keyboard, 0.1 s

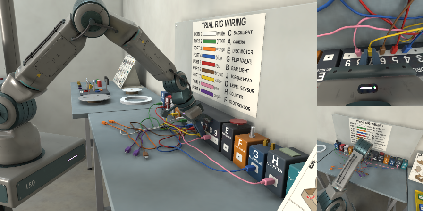R 161 344 975, 46 87 15, -31 0 95, 12. Base. Camera 1237, 0 24 97, 100 0 0

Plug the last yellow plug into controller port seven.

> a2 f1 s1 z15 B 0 0 0.1
